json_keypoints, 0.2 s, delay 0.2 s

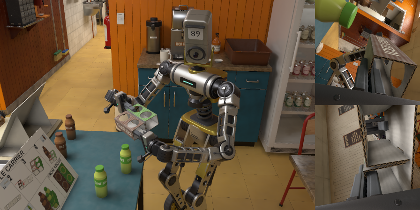R 433 -58 1079, 4 100 0, -19 1 -98, 3. L 481 37 1005, -3 -100 0, 26 -1 97, 2. Base. Camera 1194 1021 1744, -58 -68 -44, -76 65 1
{"right": {"points": [428.6, -177.6, 1078.9, 435.2, -57.8, 1090.3, 430.9, -57.6, 1068.1]}, "left": {"points": [484.9, 157.0, 1005.6, 484.0, 37.0, 1016.2, 478.2, 37.2, 994.7]}, "base": [0.0, 0.0, 0.000]}

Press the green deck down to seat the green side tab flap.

{"right": {"points": [431.4, -177.2, 1073.0, 438.5, -57.5, 1083.3, 433.1, -57.2, 1064.0]}, "left": {"points": [485.2, 156.7, 1005.5, 483.0, 36.8, 1015.5, 477.8, 36.9, 996.2]}, "base": [-0.1, 0.0, 0.000]}
